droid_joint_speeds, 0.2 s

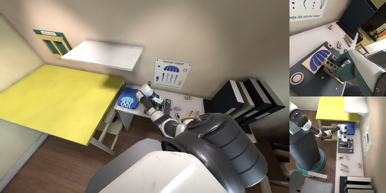R joints 22 11 60 -21 -103 124, 395 -423 73, 0 -1 -100, -65 -76 1, 14, tips 15 34 124, 24 63 125, 6 63 125, -10 43 56, -22 42 51. Torso joints 410. Base. Head -34 52. Camera 58 -47 806, 51 -35 -79, -57 -82 0

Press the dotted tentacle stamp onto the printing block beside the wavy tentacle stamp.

[0.36, -0.24, -0.57, 0.00, -0.06, 0.53, 1.00, 0.000, 0.000, 0.000, 0.000, 0.000, 0.000, 0.000, 0.000, 0.000, 0.000, 0.000, 0.000, 0.000, 0.000, 0.000, 0.000, 0.000, 0.000, 0.00, 0.00, 0.00]
